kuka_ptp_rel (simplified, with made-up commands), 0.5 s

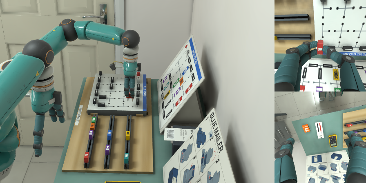R joints 148 71 -74 107 131 -107 -14, 372 -145 305, 0 0 -100, 0 100 0, 126, tips 0 -75 146, 12 74 147, -12 74 147. L joints 112 96 -78 95 -72 91 120, 498 407 115, 1 -6 -100, -8 99 -6, 7, tips 0 12 144, 12 -12 146, -12 -12 146. Torso joints 390. Base. Camera 730 -906 931, -13 84 -52, 99 16 2

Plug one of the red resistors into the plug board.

L: PTP_REL {A1 -0.93, A2 0.33, A3 -0.29, A4 0.28, A5 -0.59, A6 -1.08, A7 2.31}
L: GRIP(0.0)
